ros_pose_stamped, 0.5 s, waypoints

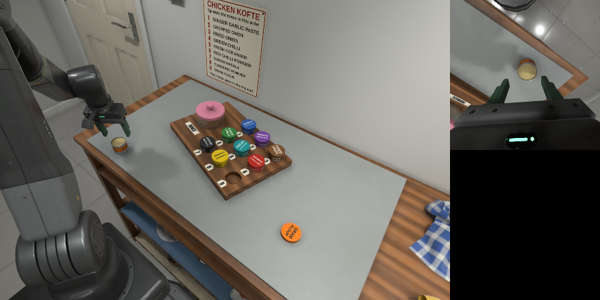R 369 337 102, 14 10 -99, -61 79 0, 68. Base. Camera 81 -370 701, 55 44 -71, 63 -78 0
pose: {position: {x: 0.3688, y: 0.3370, z: 0.1018}, orientation: {x: -0.322, y: 0.943, z: 0.027, w: 0.082}}
gripper: {position: 0.0676}
base: {forward: 0.0000, left: 0.0000, turn_left: 0.000}

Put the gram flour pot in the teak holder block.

pose: {position: {x: 0.3653, y: 0.3445, z: 0.0978}, orientation: {x: -0.323, y: 0.942, z: 0.030, w: 0.082}}
base: {forward: 0.0000, left: -0.0002, turn_left: 0.000}
